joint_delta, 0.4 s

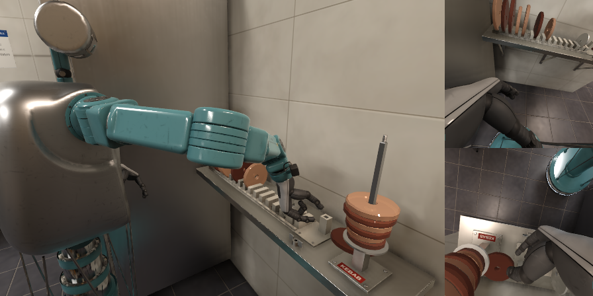R joints 103 83 -117 101 59 -63 -99, 453 -590 130, 56 -70 -45, -28 35 -90, 16, tips 15 25 124, 15 70 126, 6 43 75. L joints -23 15 -20 144 24 -78 53, 227 50 55, -29 -70 -65, -90 -3 44, 96, tips 15 12 123, 21 -106 124, 4 -106 125. Torso joints 315. Base. Camera -135 -791 509, 70 65 -31, 68 -73 -2

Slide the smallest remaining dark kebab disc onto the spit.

R430430463368524604484501t500500500i500501500m500500499 L500500500500501500500500
